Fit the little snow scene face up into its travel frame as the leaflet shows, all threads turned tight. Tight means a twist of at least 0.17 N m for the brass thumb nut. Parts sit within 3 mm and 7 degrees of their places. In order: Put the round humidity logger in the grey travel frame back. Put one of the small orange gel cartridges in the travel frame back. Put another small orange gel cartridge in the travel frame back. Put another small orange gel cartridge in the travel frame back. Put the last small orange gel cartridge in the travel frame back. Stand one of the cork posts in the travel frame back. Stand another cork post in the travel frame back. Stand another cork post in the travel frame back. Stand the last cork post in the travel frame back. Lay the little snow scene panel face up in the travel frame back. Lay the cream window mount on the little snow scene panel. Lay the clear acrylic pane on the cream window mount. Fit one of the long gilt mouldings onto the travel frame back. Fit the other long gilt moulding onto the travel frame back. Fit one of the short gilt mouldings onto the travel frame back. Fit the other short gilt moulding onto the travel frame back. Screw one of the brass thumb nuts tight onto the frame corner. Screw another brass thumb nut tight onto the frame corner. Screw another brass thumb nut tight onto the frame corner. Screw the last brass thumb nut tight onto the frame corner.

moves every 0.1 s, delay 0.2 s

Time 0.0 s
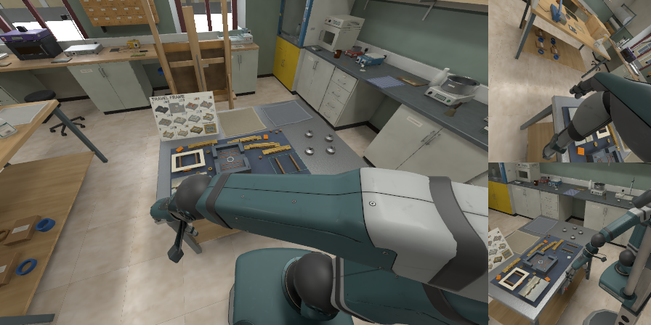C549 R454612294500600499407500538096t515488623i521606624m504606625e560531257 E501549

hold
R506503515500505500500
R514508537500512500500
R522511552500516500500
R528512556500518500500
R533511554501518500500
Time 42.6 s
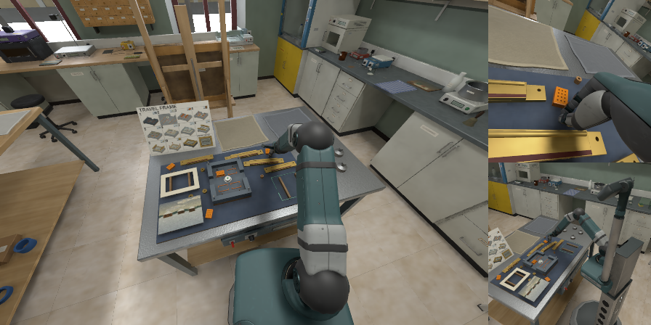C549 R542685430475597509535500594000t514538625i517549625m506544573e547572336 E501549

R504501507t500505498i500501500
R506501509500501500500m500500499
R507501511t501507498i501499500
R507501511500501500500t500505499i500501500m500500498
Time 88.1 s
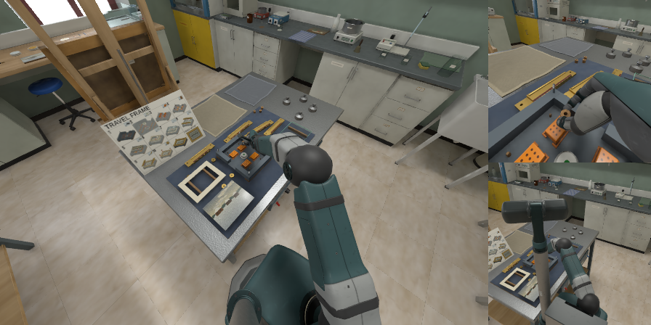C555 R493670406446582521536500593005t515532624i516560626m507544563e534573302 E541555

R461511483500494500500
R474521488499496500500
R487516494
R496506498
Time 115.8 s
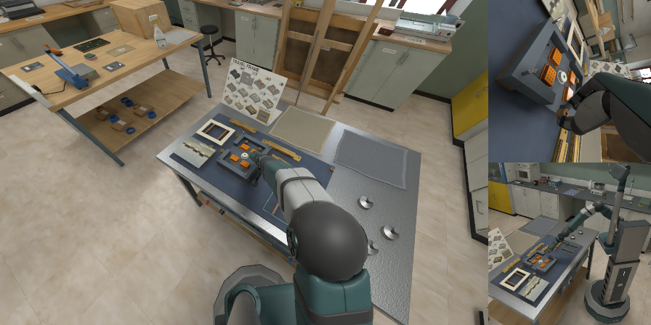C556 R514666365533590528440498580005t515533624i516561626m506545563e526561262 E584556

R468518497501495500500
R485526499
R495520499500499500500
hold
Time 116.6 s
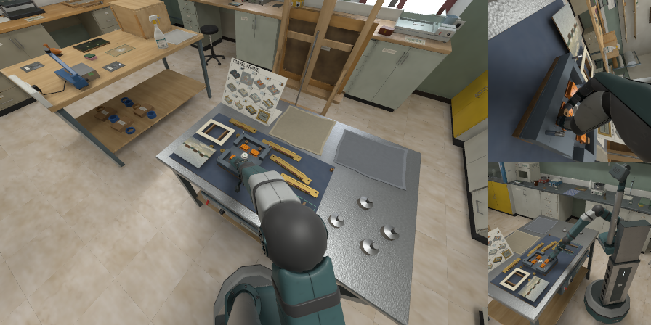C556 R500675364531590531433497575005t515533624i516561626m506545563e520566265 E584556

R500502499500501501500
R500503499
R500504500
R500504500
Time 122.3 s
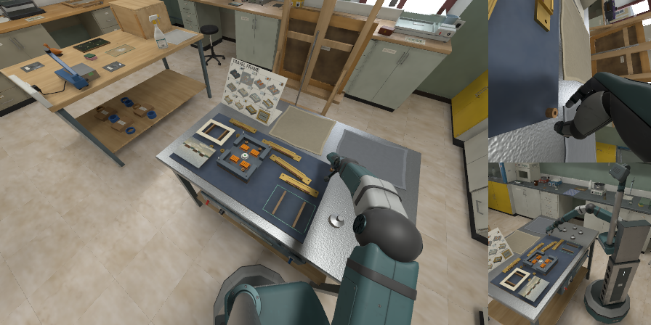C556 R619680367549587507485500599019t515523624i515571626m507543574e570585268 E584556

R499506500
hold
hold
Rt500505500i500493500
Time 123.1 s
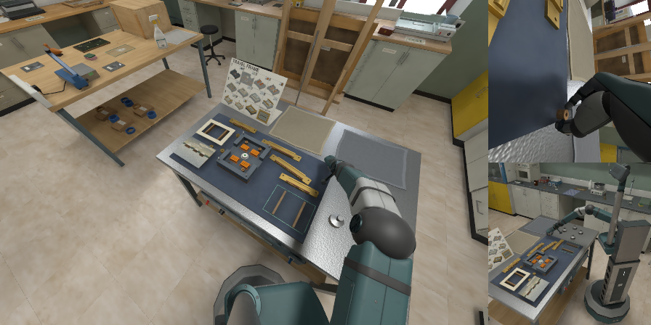C556 R619684367549587508485499599010t515528624i515563626m507543574e570586269 E584556

Rt500504500i501493500
Rt500502499i500496498
Rt501506498i501492497m500500499
Rt501509497i501491496m500500497
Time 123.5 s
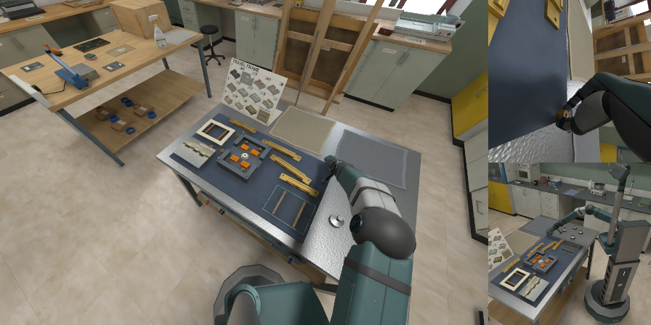C556 R619683367549587508485499599006t515530625i516559626m507543574e570586269 E584556

Ri501492498
Rm500500497
Rm500500497
Rm500500497
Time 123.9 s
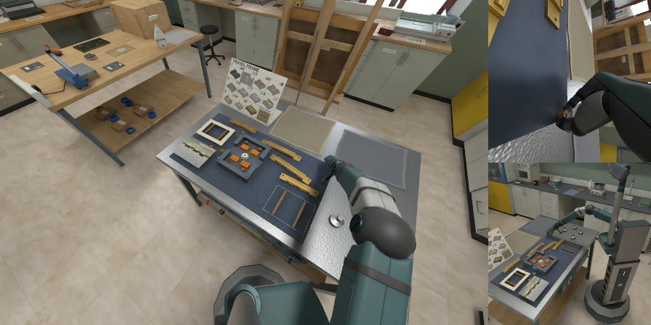C556 R619684367549587508485499599005t515531624i516559626m507543570e570586269 E584556

R500498499
R500492499t500508498i501491497m500500497
R500484499
R497474494
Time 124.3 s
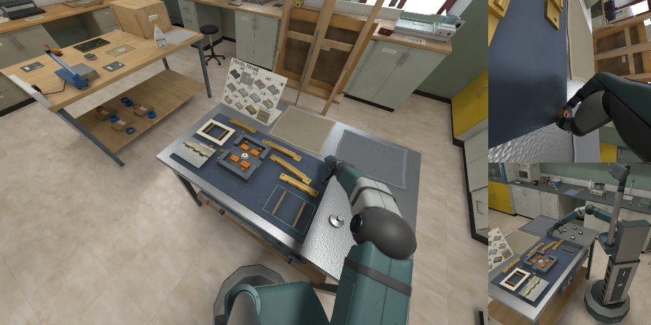C556 R619682367549587508485499599005t515531624i516559626m507543567e570585269 E584556

R493468486m500500497
R487472473
R482479461
R479484456m500501499
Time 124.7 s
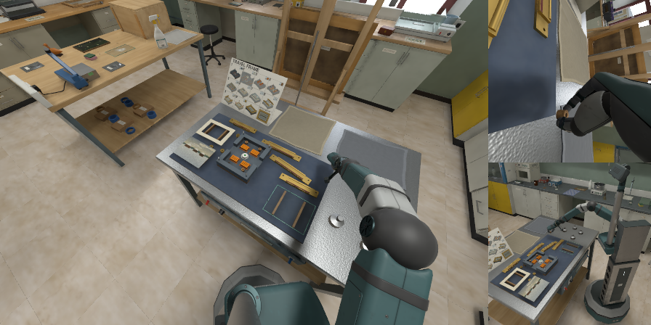C556 R615670359550586508485499599006t515531624i516559626m507544564e567572263 E584556

R479485455
R479485455
R479485455
R479485455
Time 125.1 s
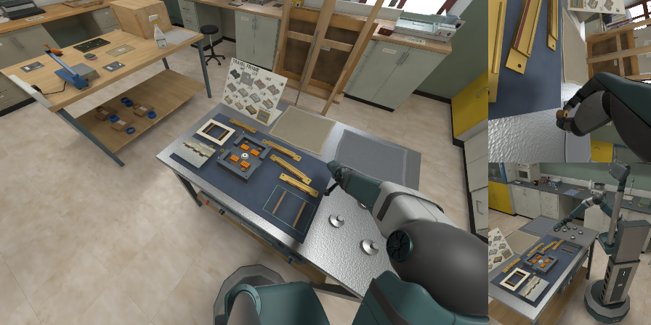C556 R607664342550586509485499599006t515531624i516559626m507545563e562555252 E584556

R481486458499500500500
R488492473
R496498490
hold
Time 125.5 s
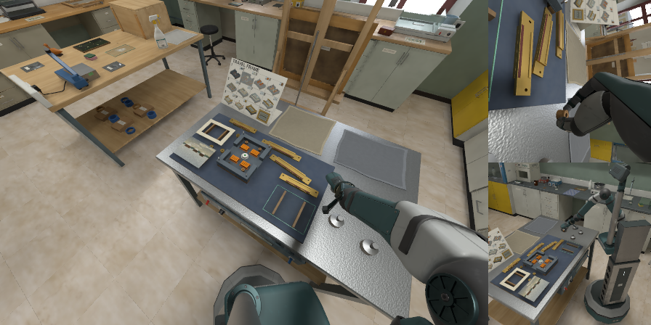C556 R599659326550586509485499599006t515531624i516559626m507545563e557545242 E584556

hold
hold
B500500494
B500500483
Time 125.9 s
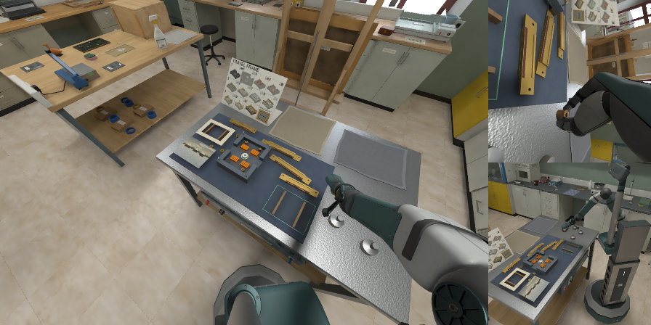C556 R599659326549587508485499599006t515531624i516559626m507545563e557544242 E584556

B500500470
R501499499 B500500458
R501499499 B500500447
R501500499 B500500438
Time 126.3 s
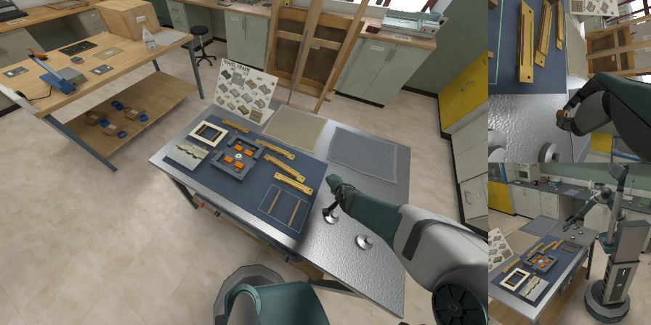C556 R599659326549587508485499599006t515531624i516559626m507545563e557544241 E584556

B500500431
B500500426
B500500423
B500500422
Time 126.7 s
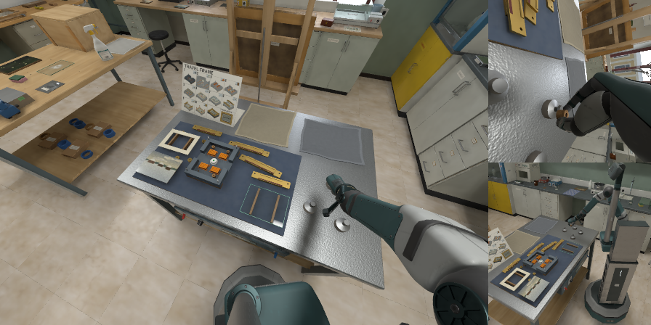C556 R599659325550587508485499599006t515531624i516559626m507545563e557544241 E584556

R501500500 B500500423
B500500426
B500500431
B500500438
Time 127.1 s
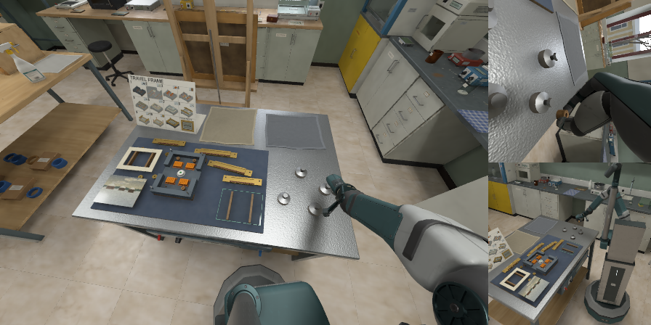C556 R599659326550587508485500599006t515531624i516559626m507545563e557544241 E584556

R499499500 B500500447
B500500458
B500500470
B500500482
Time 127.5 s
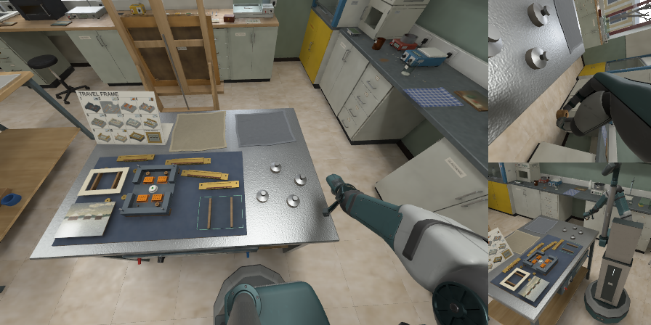C556 R599659326549587508485499599006t515531624i516559626m507545563e556544242 E584556

R499500500 B499500493
B493500499
B483500501
B472500501
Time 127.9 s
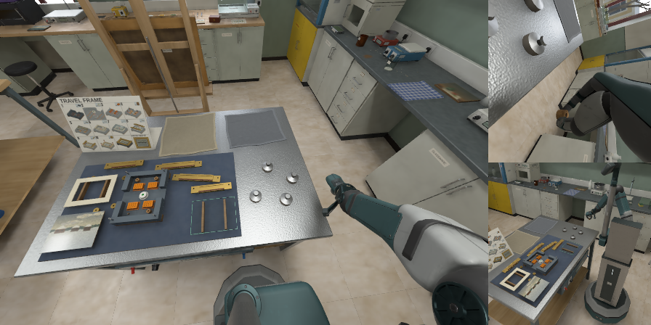C556 R598659326549587508485499599006t515531624i516559626m507545563e557544241 E584556

B461500501
B453500501
B445500500
B439500500
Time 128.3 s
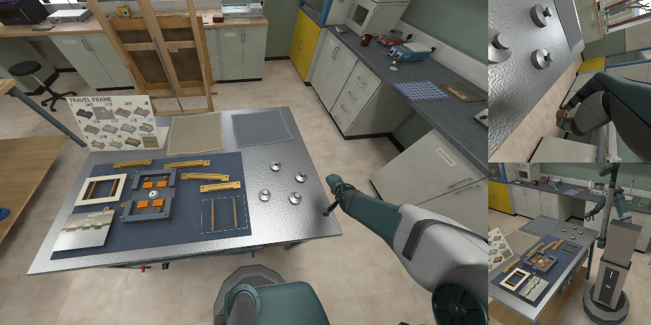C556 R599659326549587508485499599006t515531624i516559626m507545563e559544242 E584556

B435500500
B433500501
B433500500
B434500500
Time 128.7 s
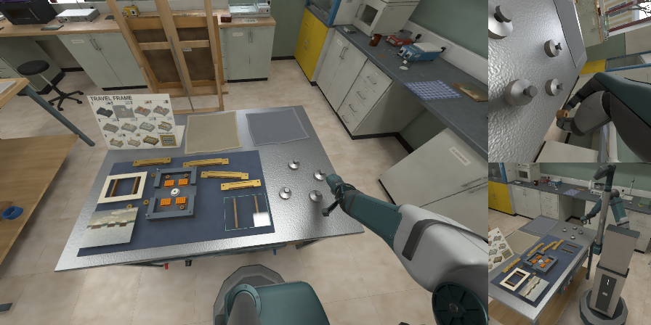C556 R599659326549587508485499599006t515531624i516559626m507545563e560544242 E584556

B436500500
B441500501
B448500501
B456500500
